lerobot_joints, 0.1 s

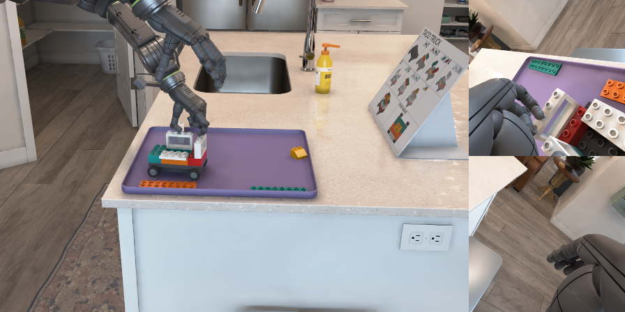R joints 120 29 -118 101 -103 61 -103, 574 -83 340, 0 0 -100, 100 0 0, 81, tips 13 -10 103, 18 89 104, 3 90 105, -11 90 102, -24 88 86. L joints 64 70 -94 110 45 -36 42, 486 285 96, 0 1 -100, -95 32 0, 26, tips 15 -12 91, 13 -66 93, 5 -37 62, -8 -34 55, -18 -33 50. Torso joints 909. Base. Camera 779 -954 588, -14 91 -40, 99 15 1
{"right_j1.pos": 120.0, "right_j2.pos": 28.6, "right_j3.pos": -117.7, "right_j4.pos": 100.8, "right_j5.pos": -103.3, "right_j6.pos": 61.1, "right_j7.pos": -102.8, "right_grip.pos": 100, "right_thumb_x.pos": 12.6, "right_thumb_y.pos": -10.4, "right_thumb_z.pos": 103.3, "right_index_x.pos": 17.7, "right_index_y.pos": 89.0, "right_index_z.pos": 104.3, "right_middle_x.pos": 3.3, "right_middle_y.pos": 89.6, "right_middle_z.pos": 105.3, "right_ring_x.pos": -10.5, "right_ring_y.pos": 89.9, "right_ring_z.pos": 102.2, "right_little_x.pos": -23.7, "right_little_y.pos": 87.8, "right_little_z.pos": 85.8, "left_j1.pos": 64.2, "left_j2.pos": 70.2, "left_j3.pos": -93.8, "left_j4.pos": 109.7, "left_j5.pos": 45.2, "left_j6.pos": -35.8, "left_j7.pos": 41.7, "left_grip.pos": 32, "left_thumb_x.pos": 15.4, "left_thumb_y.pos": -12.4, "left_thumb_z.pos": 91.1, "left_index_x.pos": 13.0, "left_index_y.pos": -65.6, "left_index_z.pos": 92.5, "left_middle_x.pos": 5.4, "left_middle_y.pos": -36.7, "left_middle_z.pos": 62.5, "left_ring_x.pos": -8.4, "left_ring_y.pos": -33.6, "left_ring_z.pos": 55.2, "left_little_x.pos": -17.8, "left_little_y.pos": -32.7, "left_little_z.pos": 49.9, "t1.pos": 908.8, "forward.pos": 0.0, "left.pos": 0.0, "turn_left.pos": 0.0}

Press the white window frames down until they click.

{"right_j1.pos": 119.9, "right_j2.pos": 28.5, "right_j3.pos": -117.7, "right_j4.pos": 100.6, "right_j5.pos": -103.3, "right_j6.pos": 61.1, "right_j7.pos": -102.9, "right_grip.pos": 100, "right_thumb_x.pos": 12.5, "right_thumb_y.pos": -10.3, "right_thumb_z.pos": 103.3, "right_index_x.pos": 17.8, "right_index_y.pos": 89.0, "right_index_z.pos": 104.3, "right_middle_x.pos": 3.3, "right_middle_y.pos": 89.6, "right_middle_z.pos": 105.3, "right_ring_x.pos": -10.6, "right_ring_y.pos": 89.9, "right_ring_z.pos": 102.2, "right_little_x.pos": -23.7, "right_little_y.pos": 87.8, "right_little_z.pos": 85.8, "left_j1.pos": 64.4, "left_j2.pos": 70.2, "left_j3.pos": -93.8, "left_j4.pos": 109.7, "left_j5.pos": 45.9, "left_j6.pos": -36.1, "left_j7.pos": 41.3, "left_grip.pos": 35, "left_thumb_x.pos": 14.4, "left_thumb_y.pos": -11.4, "left_thumb_z.pos": 92.1, "left_index_x.pos": 12.3, "left_index_y.pos": -68.3, "left_index_z.pos": 93.8, "left_middle_x.pos": 5.4, "left_middle_y.pos": -36.7, "left_middle_z.pos": 62.6, "left_ring_x.pos": -8.4, "left_ring_y.pos": -33.6, "left_ring_z.pos": 55.3, "left_little_x.pos": -17.6, "left_little_y.pos": -32.7, "left_little_z.pos": 50.0, "t1.pos": 908.7, "forward.pos": 0.0, "left.pos": 0.2, "turn_left.pos": 0.0}
